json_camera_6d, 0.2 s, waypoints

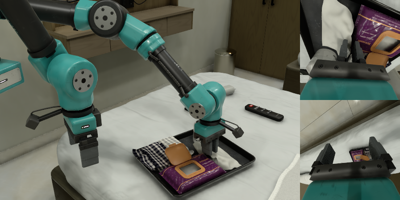R -161 117 761, 2 90 44, -47 -38 80, 94. L 200 163 1057, 7 92 40, -79 29 -54, 16. Camera 1170, -2 -90 -44
{"right": {"position": [-0.161, 0.117, 0.761], "rotation": [-0.885, 0.219, -0.411, -0.466, -0.379, 0.800], "gripper": 0.094}, "left": {"position": [0.200, 0.163, 1.057], "rotation": [0.607, 0.276, -0.745, -0.792, 0.291, -0.537], "gripper": 0.016}}

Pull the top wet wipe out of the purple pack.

{"right": {"position": [-0.161, 0.117, 0.761], "rotation": [-0.885, 0.219, -0.411, -0.466, -0.379, 0.800], "gripper": 0.094}, "left": {"position": [0.199, 0.145, 1.048], "rotation": [0.541, 0.305, -0.784, -0.838, 0.278, -0.470], "gripper": 0.016}}
